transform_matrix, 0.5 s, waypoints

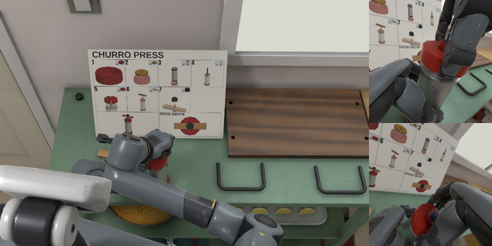R 469 58 179, 1 1 -100, 94 -35 0, 62, tips 17 8 124, 27 87 125, 6 87 124, -14 42 56. L 470 52 76, 4 -79 -62, -100 -5 0, 47, tips 17 -14 124, 26 -76 124, 6 -80 125, -14 -43 56. Base. Camera -59 -193 1223, 52 17 -84, 31 -95 0
right matrix: 0.346 0.938 0.005 0.469 0.938 -0.346 0.006 0.058 0.008 0.003 -1.000 0.179; gripper: 0.062; thumb: 0.017 0.008 0.124; index: 0.027 0.087 0.125; middle: 0.006 0.087 0.124; ring: -0.014 0.042 0.056
left matrix: 0.027 -0.999 0.037 0.470 -0.618 -0.046 -0.785 0.052 0.786 -0.001 -0.618 0.076; gripper: 0.047; thumb: 0.017 -0.014 0.124; index: 0.026 -0.076 0.124; middle: 0.006 -0.080 0.125; ring: -0.014 -0.043 0.056
base: 0.000 0.000 0.000

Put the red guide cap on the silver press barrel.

right matrix: 0.014 1.000 0.000 0.471 1.000 -0.014 -0.003 0.055 -0.003 0.000 -1.000 0.175; gripper: 0.069; thumb: 0.017 0.004 0.124; index: 0.027 0.090 0.125; middle: 0.006 0.090 0.124; ring: -0.013 0.043 0.056
left matrix: 0.030 -0.999 0.037 0.471 -0.617 -0.048 -0.786 0.053 0.786 0.000 -0.618 0.076; gripper: 0.033; thumb: 0.019 -0.042 0.118; index: 0.026 -0.062 0.121; middle: 0.005 -0.065 0.122; ring: -0.013 -0.042 0.057
